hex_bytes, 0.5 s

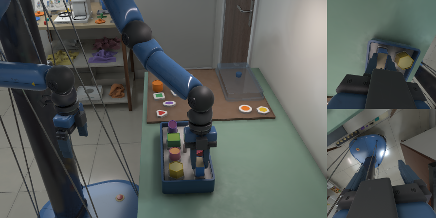R -290 627 750, 0 100 0, -23 0 -97, 94. L 93 704 729, 0 99 -14, -100 0 -3, 27. Base. Camera 793, -2 56 83, 100 3 0

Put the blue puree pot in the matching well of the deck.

8008008008008008000007E27FE8C1800800800D46800800800
